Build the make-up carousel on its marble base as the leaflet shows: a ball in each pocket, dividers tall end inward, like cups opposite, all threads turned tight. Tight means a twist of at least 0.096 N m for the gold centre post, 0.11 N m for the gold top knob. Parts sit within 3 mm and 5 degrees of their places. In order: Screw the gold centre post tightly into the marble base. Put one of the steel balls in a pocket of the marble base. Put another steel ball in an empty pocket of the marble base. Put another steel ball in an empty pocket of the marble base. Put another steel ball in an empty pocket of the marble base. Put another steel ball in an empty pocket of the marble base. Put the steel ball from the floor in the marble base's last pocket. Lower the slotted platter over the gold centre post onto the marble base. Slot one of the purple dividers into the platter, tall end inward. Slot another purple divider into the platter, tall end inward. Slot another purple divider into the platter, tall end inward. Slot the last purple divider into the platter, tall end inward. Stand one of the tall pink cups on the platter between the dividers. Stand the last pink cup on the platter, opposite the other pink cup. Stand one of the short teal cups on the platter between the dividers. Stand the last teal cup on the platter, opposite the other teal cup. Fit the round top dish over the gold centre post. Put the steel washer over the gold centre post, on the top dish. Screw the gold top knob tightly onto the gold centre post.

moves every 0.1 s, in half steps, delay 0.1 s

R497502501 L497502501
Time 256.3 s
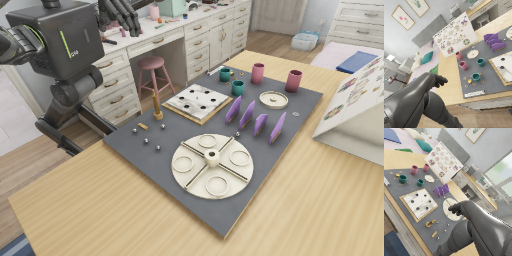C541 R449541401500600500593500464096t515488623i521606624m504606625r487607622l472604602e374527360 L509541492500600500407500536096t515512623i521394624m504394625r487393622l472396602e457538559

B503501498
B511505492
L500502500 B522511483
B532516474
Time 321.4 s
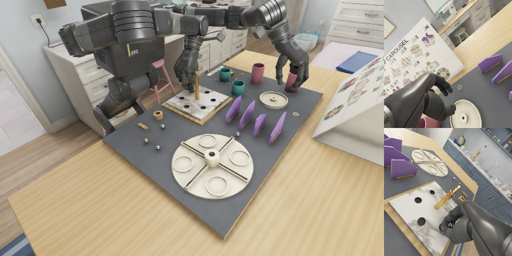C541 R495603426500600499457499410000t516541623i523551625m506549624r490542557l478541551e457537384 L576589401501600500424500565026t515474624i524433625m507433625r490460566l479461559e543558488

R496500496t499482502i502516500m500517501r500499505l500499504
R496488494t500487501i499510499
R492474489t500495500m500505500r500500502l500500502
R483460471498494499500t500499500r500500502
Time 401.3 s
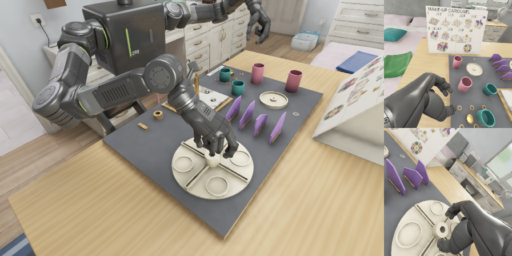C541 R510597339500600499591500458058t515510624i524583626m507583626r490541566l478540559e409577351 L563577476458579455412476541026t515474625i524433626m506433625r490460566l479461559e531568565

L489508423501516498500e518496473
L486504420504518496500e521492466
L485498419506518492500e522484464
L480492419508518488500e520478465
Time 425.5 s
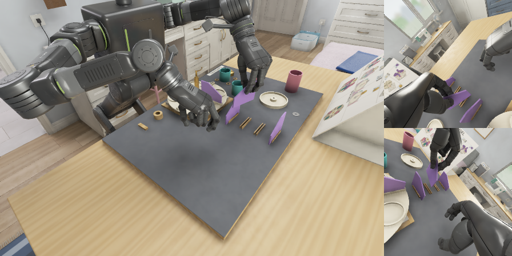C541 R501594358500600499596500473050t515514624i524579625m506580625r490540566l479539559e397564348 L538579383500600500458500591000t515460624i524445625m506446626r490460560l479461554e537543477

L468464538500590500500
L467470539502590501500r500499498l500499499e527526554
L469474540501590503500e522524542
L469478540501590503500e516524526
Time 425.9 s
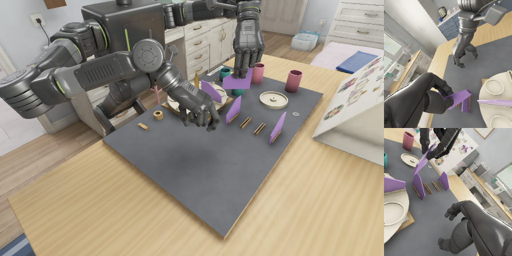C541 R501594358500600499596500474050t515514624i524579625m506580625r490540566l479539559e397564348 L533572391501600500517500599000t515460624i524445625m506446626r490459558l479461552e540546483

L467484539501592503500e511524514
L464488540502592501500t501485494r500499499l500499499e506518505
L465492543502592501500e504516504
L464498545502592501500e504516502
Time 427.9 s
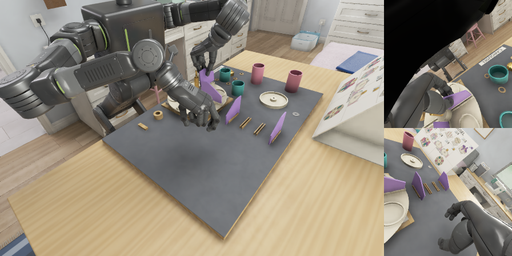C541 R501594358500600499596500473050t515514624i524579625m506580625r490540566l479539559e397564348 L510587424500600500576500435000t515460624i524445625m506446626r490458556l478459551e535545473

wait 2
L500502496501500503500
L503506490505502507500
L502508487508502511500
L501508489
L498508495
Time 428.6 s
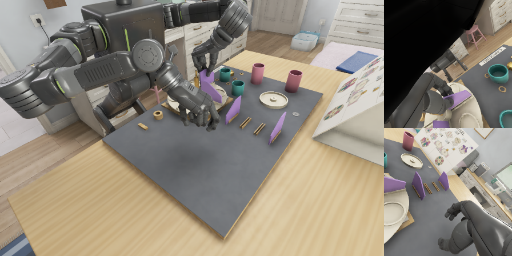C541 R501594358500600499596500473050t515514624i524579625m506580625r490540566l479539559e397564348 L510587423496600503575505435000t515460624i524445625m506446626r490458556l478459551e534546471

L496506498
L496506498
L497508496
L497510496t501486495i498507497r499499500l500499500
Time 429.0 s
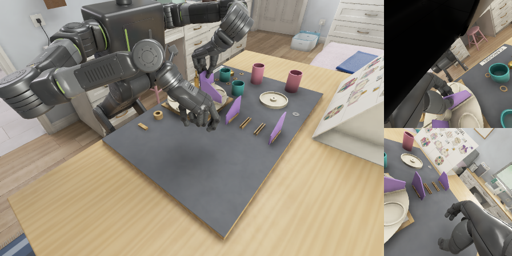C541 R501594358500600499596500473050t515514624i524579625m506580625r490540566l479539559e397564348 L510588422495600504575507435000t515460624i524445625m506446626r490458556l478459551e534547470

L497510496
L499510497
L499510497
L499508497
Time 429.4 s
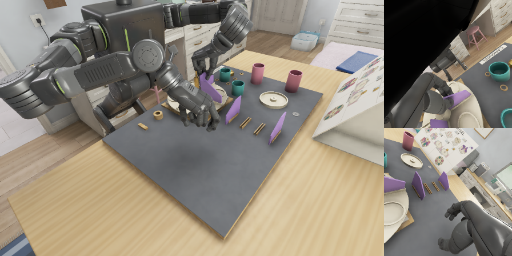C541 R501594358500600499596500473050t515514624i524579625m506580625r490540566l479539559e397564348 L510590422495600504575507435000t515460624i523445625m506446626r490457556l478458551e534548470

hold
L499504497
hold
R496500498500500500500 L496500498
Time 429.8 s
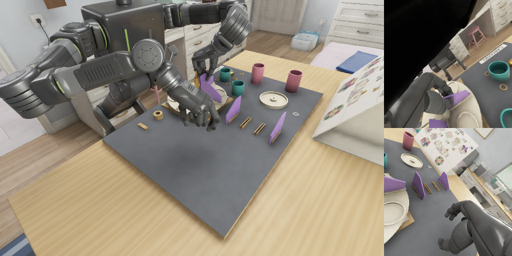C541 R501594358500600499596500473050t515514624i524579625m506580625r490540566l479539559e397564348 L510591422495600504575506435000t515460624i523445625m506446626r490457556l478458551e534549470

hold
hold
L499502497
hold
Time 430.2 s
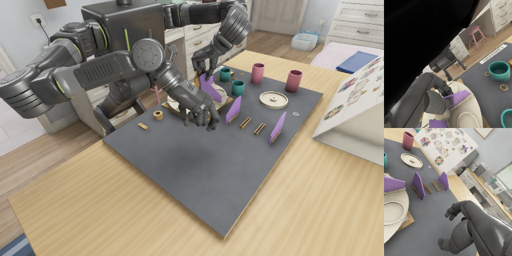C541 R501593358500600499596500473050t515514624i524579625m506580625r490540566l479539559e397564348 L510591422495600504575507435000t515460624i523445625m506446626r490457556l478458551e534549470

hold
hold
Rt500501500i500499500m500499500 L499500497t500487496i499506498
Rt500507500i500493500m500493500 Lt500494498i500503499m500503498
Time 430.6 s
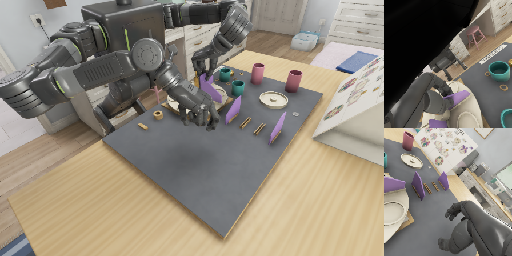C541 R501593358500600499596500473050t515514624i524579625m506580625r490540566l479539559e397564348 L510591422495600504575507435000t515460624i523445625m506446625r490457556l478458551e534549470

Rt500512500i500488500m500488500 L499498497t501500500i500499500m500499500
R498502499t500503500i500499500m500499500 L499496497t500501500
R509498500500502500500t501509499i499497500m500497499r500500498l500500499 L499486497t500501500i499498500m500498500
R524494501500504500500t500501500i500497500m500497500r500500501l500499500 L502472496500498500500t500502500i500498500m500498500
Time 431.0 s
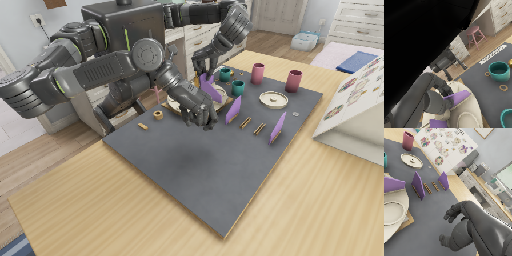C541 R501593358500600499596500473033t515522624i524570625m506571625r490540566l479539559e397564348 L510590422495600504575507435002t515461625i524444625m506445626r490457556l478458551e534549471

R552490503500508500500t500503500i500495500m500495500r500500501 L514450498500488500500t500504500i500496500m500496500
R580488506501516498500t500502501i500496500m500496501r500500501l500500501 L532438498500474500500t500510500i500491500m500491500r500501502l501502503
R606488508501522498500t500507499i500497499m500498499r500501499l500501499 L557450502500456500500t500514499i500486500m500486499r500502506l500501503e538474577
R619486508500528500500t500500501i500499500m500499500r500501500l500501500 L577472502499440497500t500517499i500482500m500483499r500501504l500501504
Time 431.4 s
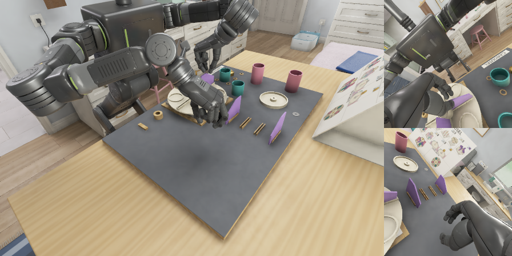C541 R508592359500600499595500469029t515524624i524568625m506569625r490540566l479539559e407563349 L512583422494600503579507439008t515464625i523441625m506442626r490457556l478458551e534545472

R623486509500530500500t500503499i500498500m500497499 L587492505499430497500t500518500i500481500m500482500r500501503l500501502
R623486509501532498500t500498501i500501501m500500501r500500501 L585502504499426497500t500519500i500481500m500482500r500500502l501502504
R621488509499532497500 L581508502501422498500i500489500
R617488507499528497500i500501500 L579508503501420498500m500493500r500500502l501501503e537508601
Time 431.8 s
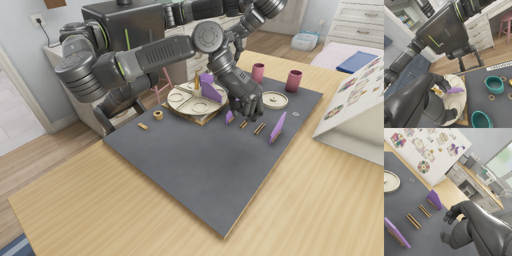C541 R535588361499600501587501450023t515528624i524566625m506566625r490541566l478540559e432558358 L529578423494600501598506481053t515486625i523417625m506419625r490459561l478460555e540543483

R599496507498522499500 L576508504501420498500r500500502e532506603
R577504507500516500500 L574508503500420496500r500500502l501500502e527504598
R544514506498510499500 L572508502500420496500r500500502e523512598
R519516503e563484585 L572508502502420496500e518510594
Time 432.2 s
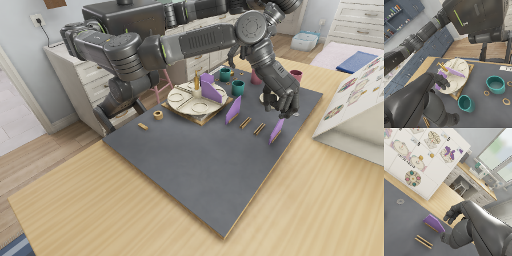C541 R557587362499600501577501437025t515526625i524567625m506567626r490541566l478540560e455554375 L545580424496600499593504536067t515494624i523412625m506412625r490459564l479461559e544543496

R499516497 L572508502501420498500r500501501e513512591
L572506502501420498500e510508583
L576508504501420498500e507508577
R492504503 L576510504503420499500e503500566
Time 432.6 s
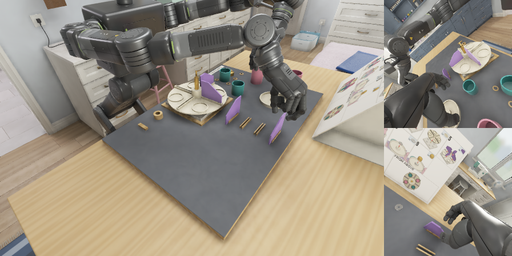C541 R560589362500600500576500435026t515526625i524567625m506567626r490540566l478540560e458553379 L560581425498600498561503579067t515494624i523412625m506412625r490460566l479461560e546542508

L581508504503420499500
L579510503504424497500
R491504500 L583510503504426497500
L582510501503430499500
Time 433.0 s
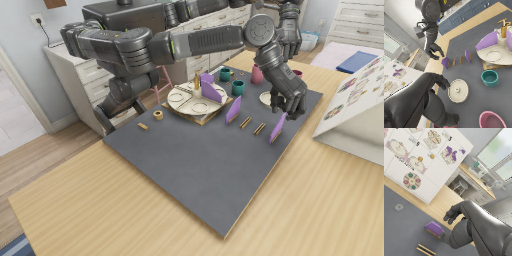C541 R560589363500600500576500435026t515526625i524567625m506567626r490540566l478540560e458553379 L574582426499600499518501598067t515494624i523412625m506412625r490460566l479461560e546539515

L573516501501442498500
L559520502501456498500
L538522501501474498500e506520510
L518522500e507520512
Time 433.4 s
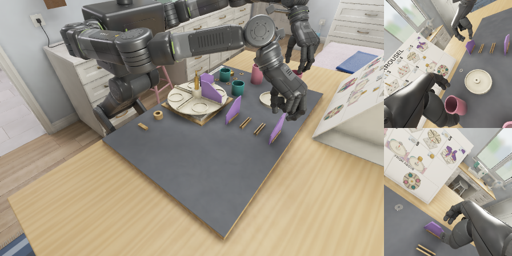C541 R560589362500600500576500435026t515526625i524567625m506567626r490540566l478540560e458553379 L592585427500600500471500596067t515494624i523412625m506412625r490460566l479461560e545538513

L503516499
L496508498
L495500497500500500500
hold
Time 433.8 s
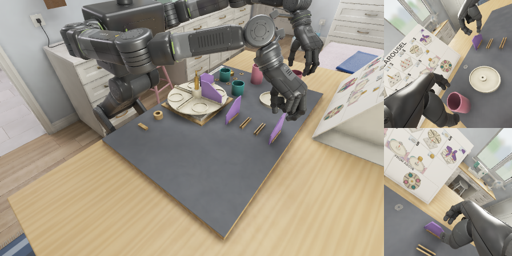C541 R560589362500600500576500435026t515526625i524567625m506567626r490540566l478540560e458553379 L595588427500600500467500594067t515494624i523412625m506412625r490460566l479461560e545538512

hold
R493512501t500507500i500495500m500494500
R493524501
R493540501i500495500m500494499
R491548500t500506499i500495500m500494499
